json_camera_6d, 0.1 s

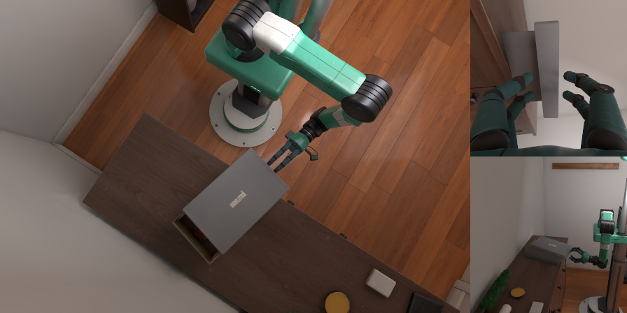R 141 31 1054, -73 67 -15, 4 -19 -98, 48, tips 18 -32 146, 18 32 146, -18 32 146, -18 -32 146. Camera 1140, 0 -12 -99
{"arm": {"position": [0.141, 0.031, 1.054], "rotation": [0.683, 0.722, -0.112, 0.037, -0.187, -0.982], "gripper": 0.048, "thumb": [0.018, -0.032, 0.146], "index": [0.018, 0.032, 0.146], "middle": [-0.018, 0.032, 0.146], "ring": [-0.018, -0.032, 0.146]}}

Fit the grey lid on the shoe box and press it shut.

{"arm": {"position": [0.142, 0.035, 1.045], "rotation": [0.680, 0.725, -0.105, -0.071, -0.077, -0.995], "gripper": 0.040, "thumb": [0.018, -0.029, 0.146], "index": [0.018, 0.027, 0.146], "middle": [-0.018, 0.027, 0.146], "ring": [-0.018, -0.026, 0.146]}}
